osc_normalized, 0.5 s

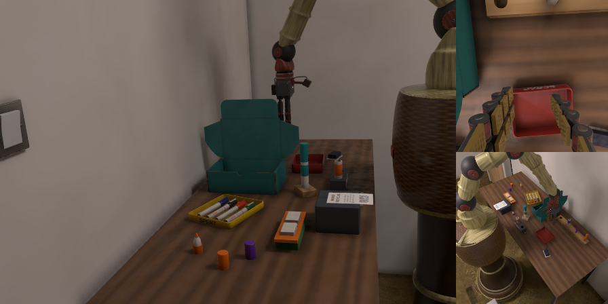R 545 -229 154, 0 1 -100, -7 -100 -1, 50. Base. Camera 354 1453 531, 23 -94 -26, -97 -22 -7

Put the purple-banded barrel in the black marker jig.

[0.693, -0.254, -0.003, 0.000, -0.003, 0.015, 0.24, 0.000, 0.000, 0.000]
